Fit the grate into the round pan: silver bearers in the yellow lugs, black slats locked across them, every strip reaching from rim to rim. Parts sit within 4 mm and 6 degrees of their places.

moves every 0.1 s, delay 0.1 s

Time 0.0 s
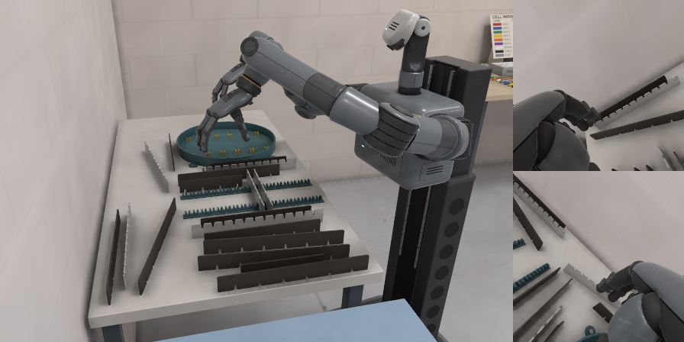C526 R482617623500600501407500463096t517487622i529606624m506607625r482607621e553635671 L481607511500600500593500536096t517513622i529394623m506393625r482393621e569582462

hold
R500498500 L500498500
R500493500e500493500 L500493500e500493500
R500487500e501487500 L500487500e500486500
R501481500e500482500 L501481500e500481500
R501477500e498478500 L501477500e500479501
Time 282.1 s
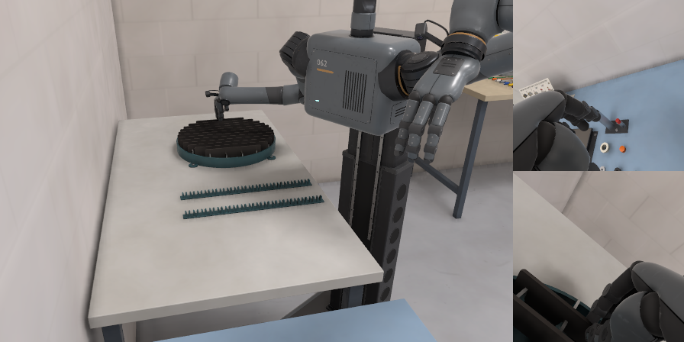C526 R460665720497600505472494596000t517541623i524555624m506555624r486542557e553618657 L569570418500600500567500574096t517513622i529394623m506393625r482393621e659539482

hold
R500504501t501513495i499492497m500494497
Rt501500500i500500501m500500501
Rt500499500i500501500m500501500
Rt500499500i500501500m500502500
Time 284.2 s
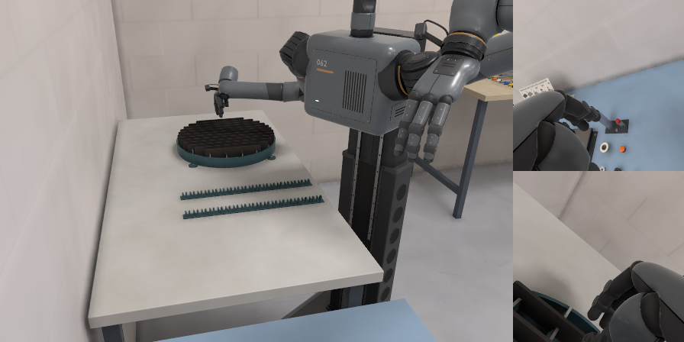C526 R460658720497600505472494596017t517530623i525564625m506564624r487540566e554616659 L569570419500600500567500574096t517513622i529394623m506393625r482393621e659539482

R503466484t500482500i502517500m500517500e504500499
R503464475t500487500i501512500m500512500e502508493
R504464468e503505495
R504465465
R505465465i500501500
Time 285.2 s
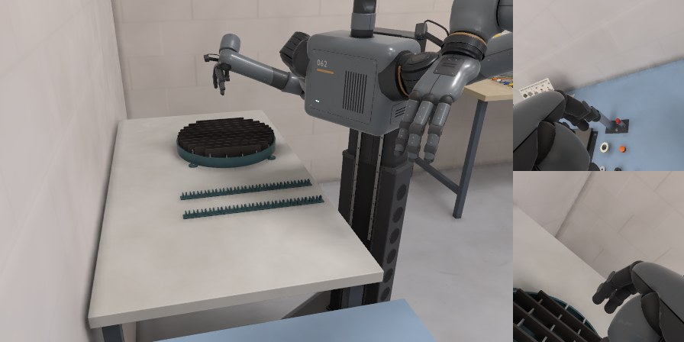C526 R464623692496600505472494596063t517507624i527586625m506586625r487540566e556616659 L569570418500600500567500574096t517513622i529394623m506393625r482393621e659539482

hold
hold
hold
hold
hold
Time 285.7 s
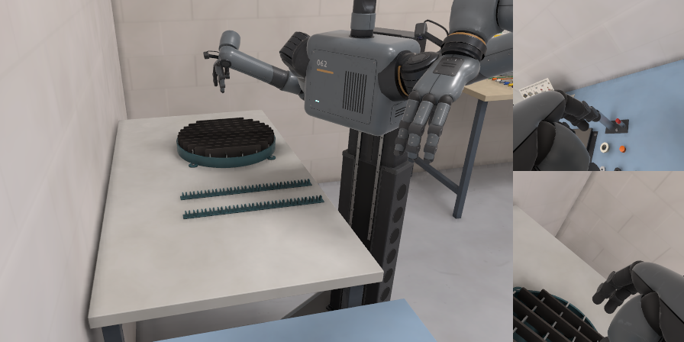C526 R464620689497600505472494596063t517507624i527586625m506586625r487540566e555615659 L569570419500600500567500574096t517513622i529394623m506393625r482393621e659539482

hold
hold
hold
hold
hold
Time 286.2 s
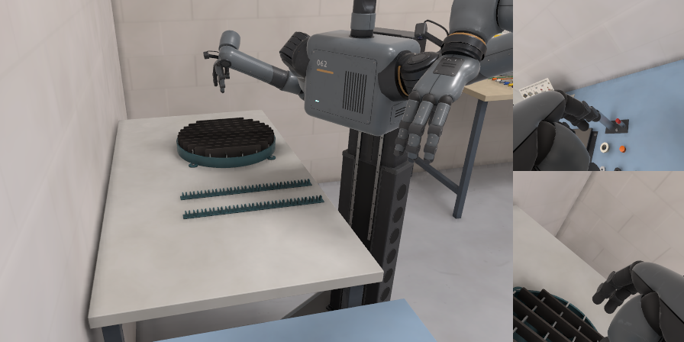C526 R464620689497600505472494596063t517507624i527586625m506586625r487540566e555615659 L569570418500600500567500574096t517513622i529394623m506393625r482393621e659539482

hold
hold
hold
hold
hold
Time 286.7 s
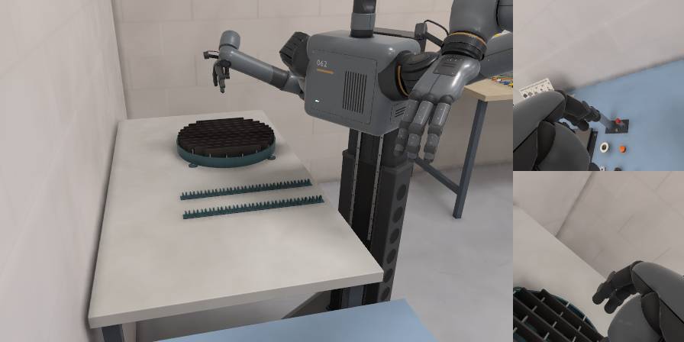C526 R464620689497600505472494596063t517507624i527586625m506586625r487540566e555615659 L569570418500600500567500574096t517513622i529394623m506393625r482393621e659539482

done
